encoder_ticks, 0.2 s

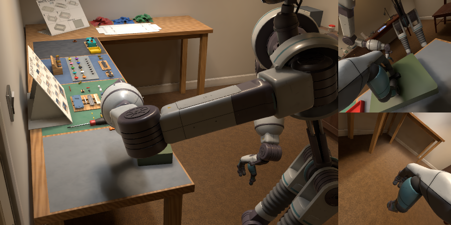R joints 11 63 -86 110 -23 -82 160, 72 -415 514, 0 -1 -100, 50 -86 1, 60, tips 21 18 153, 30 98 155, 6 98 154. L joints 95 19 -95 92 116 -81 -95, 525 -96 896, -3 -4 -100, 95 32 -4, 2, tips 24 -42 131, 28 -72 133, 9 -56 78. Torso joints 501. Base. Camera 362 1173 1676, 7 -89 -45, -100 -9 2
2177,2764,1072,3299,1786,1119,3868,60,21,18,153,30,98,155,6,98,154,3133,2268,971,3090,3365,1132,970,2,24,-42,131,28,-72,133,9,-56,78,501,0,0,2048

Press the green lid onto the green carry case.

2178,2767,1073,3303,1786,1118,3866,60,22,18,153,30,98,155,6,98,154,3128,2270,971,3089,3360,1133,966,0,25,-49,130,29,-64,132,9,-56,78,500,0,0,2048
